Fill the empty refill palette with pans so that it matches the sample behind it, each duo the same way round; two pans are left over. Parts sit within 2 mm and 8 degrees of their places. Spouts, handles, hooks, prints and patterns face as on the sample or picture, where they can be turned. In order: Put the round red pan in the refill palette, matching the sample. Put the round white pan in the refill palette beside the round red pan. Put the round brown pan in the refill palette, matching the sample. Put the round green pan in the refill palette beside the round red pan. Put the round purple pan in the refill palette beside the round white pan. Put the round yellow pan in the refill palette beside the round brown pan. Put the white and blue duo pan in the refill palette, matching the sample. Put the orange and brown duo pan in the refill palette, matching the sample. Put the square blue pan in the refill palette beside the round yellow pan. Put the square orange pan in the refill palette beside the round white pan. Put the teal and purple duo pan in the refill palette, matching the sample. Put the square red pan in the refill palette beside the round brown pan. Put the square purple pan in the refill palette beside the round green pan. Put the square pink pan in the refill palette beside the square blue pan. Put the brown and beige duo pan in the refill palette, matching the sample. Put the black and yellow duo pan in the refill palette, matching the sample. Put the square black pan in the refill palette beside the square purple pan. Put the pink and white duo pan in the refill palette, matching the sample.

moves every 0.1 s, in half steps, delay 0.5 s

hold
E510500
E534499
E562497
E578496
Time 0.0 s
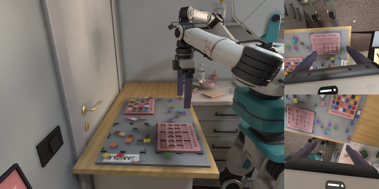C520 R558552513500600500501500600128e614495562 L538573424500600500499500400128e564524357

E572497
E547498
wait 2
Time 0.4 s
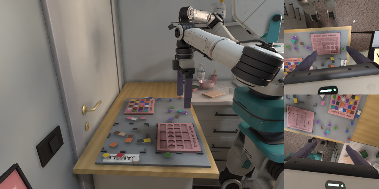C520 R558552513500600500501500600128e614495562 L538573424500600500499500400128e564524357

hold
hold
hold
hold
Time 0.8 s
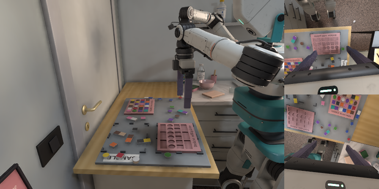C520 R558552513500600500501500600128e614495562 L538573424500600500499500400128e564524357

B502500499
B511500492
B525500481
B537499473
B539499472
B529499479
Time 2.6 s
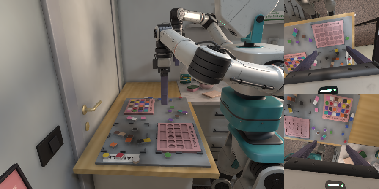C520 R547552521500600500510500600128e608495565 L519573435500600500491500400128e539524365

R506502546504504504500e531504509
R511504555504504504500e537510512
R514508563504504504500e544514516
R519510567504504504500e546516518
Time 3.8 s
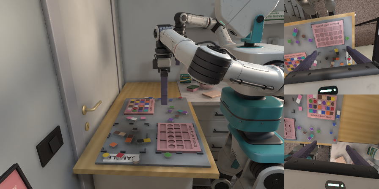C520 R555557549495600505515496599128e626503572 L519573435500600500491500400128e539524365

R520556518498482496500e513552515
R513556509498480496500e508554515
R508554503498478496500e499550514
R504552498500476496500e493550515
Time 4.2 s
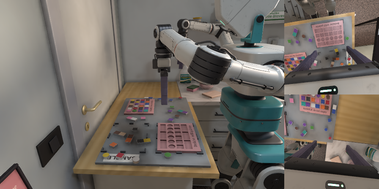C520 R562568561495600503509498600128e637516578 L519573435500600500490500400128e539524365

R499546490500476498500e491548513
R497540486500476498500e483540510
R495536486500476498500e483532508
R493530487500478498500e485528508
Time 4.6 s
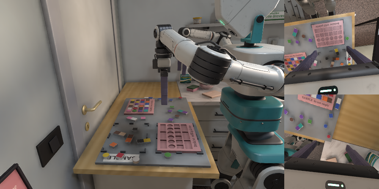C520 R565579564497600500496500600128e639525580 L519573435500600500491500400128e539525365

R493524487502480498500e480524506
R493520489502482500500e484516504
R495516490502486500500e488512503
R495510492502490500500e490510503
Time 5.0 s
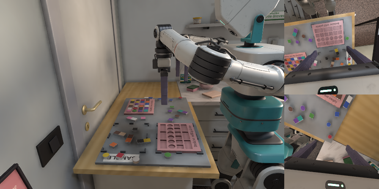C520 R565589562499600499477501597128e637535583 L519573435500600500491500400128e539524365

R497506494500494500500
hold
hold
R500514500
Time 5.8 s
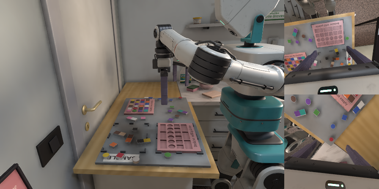C520 R563595558500600500459500591128e632541585 L519573435500600500491500400128e539524365

R500548500500500500460
R502546500
R502542500
R500530500500500500460
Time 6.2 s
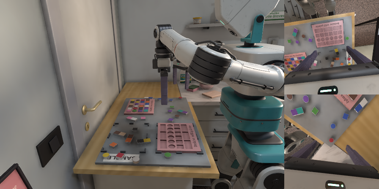C520 R563603558500600500459500591128e633541584 L519573435500600500491500400128e539524365

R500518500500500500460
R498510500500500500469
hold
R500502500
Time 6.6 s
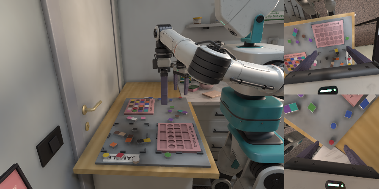C520 R563613558500600500459500591099e633540584 L519573435500600500491500400128e539524365

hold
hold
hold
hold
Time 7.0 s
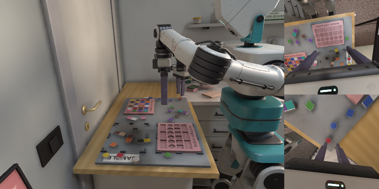C520 R563616558500600500459500591038e633541584 L519573435500600500491500400128e539524365

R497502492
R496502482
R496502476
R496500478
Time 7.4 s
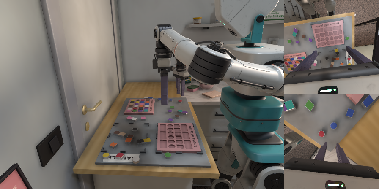C520 R563617558500600500459500591038e633541584 L519573435500600500491500400128e539524365

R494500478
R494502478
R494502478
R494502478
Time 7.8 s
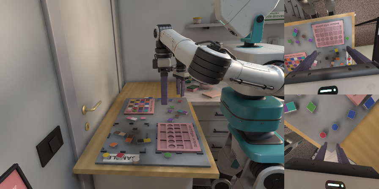C520 R562617555500600500459500591038e631542585 L519573435500600500491500400128e539524365

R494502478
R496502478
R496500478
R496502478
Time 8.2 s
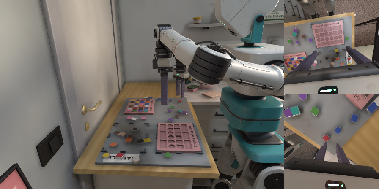C520 R561617551500600500459500591038e628544585 L519573435500600500491500400128e539524365

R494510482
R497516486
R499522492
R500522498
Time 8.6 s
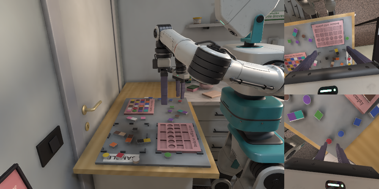C520 R560617545500600500459500591038e623547585 L519573435500600500491500400128e539524365

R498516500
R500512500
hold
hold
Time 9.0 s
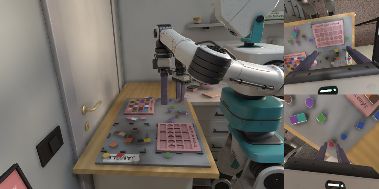C520 R559620542501600500459500591038e621549585 L519573435500600500491500400128e539524365

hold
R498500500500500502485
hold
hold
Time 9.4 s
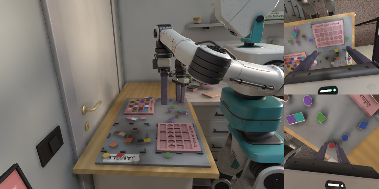C520 R559624542501600500459500591038e620549585 L519573435500600500491500400128e539524365

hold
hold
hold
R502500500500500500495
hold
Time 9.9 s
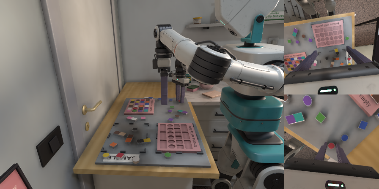C520 R559624542500600500459500591030e621549585 L519573435500600500491500400128e539524365

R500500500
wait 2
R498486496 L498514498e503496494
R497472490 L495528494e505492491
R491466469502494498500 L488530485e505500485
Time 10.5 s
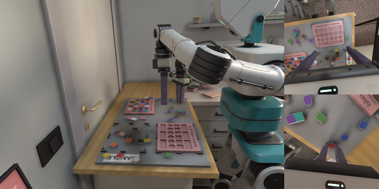C520 R559624542500600500459500591028e621549585 L519573435500600500491500400128e539524365

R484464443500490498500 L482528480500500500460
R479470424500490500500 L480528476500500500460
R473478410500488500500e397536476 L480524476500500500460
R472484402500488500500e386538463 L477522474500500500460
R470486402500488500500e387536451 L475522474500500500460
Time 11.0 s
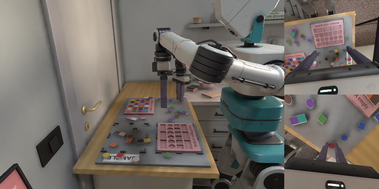C520 R559620541500600500459500591028e620549585 L518577434500600500490500400128e540524364

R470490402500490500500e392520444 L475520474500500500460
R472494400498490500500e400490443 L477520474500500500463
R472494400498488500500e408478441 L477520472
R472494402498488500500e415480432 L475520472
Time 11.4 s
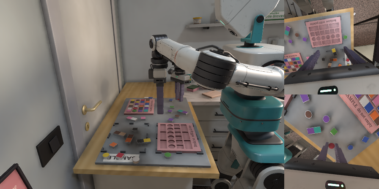C520 R553613520500600501450499586028e596559580 L513583428500600500490500400088e540527359

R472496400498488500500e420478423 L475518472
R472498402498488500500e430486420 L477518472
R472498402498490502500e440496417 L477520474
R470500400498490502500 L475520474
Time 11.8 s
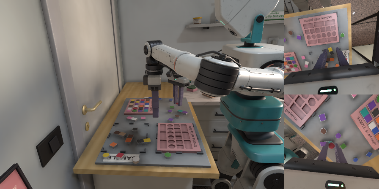C520 R546611498500600501442500582028e573559566 L508588422500600500490500400039e541530356

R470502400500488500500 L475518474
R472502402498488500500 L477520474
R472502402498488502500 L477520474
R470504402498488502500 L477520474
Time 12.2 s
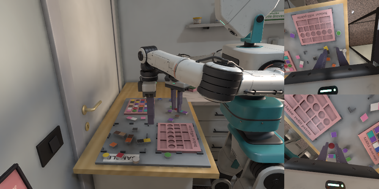C520 R541611479501600501436500577028e560556553 L503591417501600500490500400039e542532354

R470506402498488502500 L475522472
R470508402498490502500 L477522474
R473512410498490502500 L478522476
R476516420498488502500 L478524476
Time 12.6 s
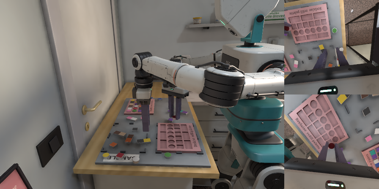C520 R535611457501600501430500571028e549556532 L498596411501600500490500400039e542534352

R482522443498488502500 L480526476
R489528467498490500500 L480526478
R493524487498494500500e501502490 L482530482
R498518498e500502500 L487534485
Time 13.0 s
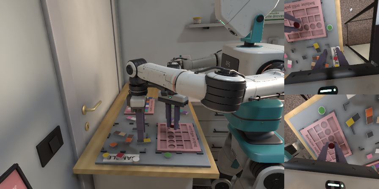C520 R528613433501600501423500564028e545555505 L492601405501600500490500400039e543538350

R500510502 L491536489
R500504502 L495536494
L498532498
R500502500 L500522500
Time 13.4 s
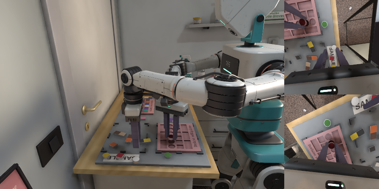C520 R525618424500600500419500559028e546556497 L488607400501600500490500400039e543540349

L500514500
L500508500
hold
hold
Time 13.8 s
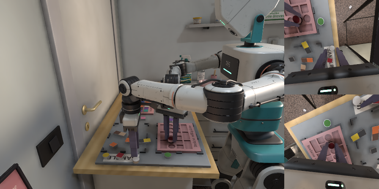C520 R525620424500600500419500558028e546557497 L486615398501600500490500400039e543543349

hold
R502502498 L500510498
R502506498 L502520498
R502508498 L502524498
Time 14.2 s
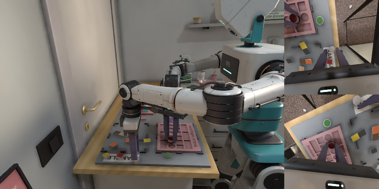C520 R525620424500600500419500559028e546557497 L486617398500600500490500400039e543545349

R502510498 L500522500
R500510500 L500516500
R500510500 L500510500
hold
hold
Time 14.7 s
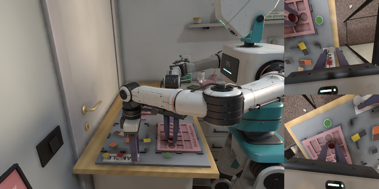C520 R526620424500600500419500558028e546557496 L486620398500600500490500400039e543546349

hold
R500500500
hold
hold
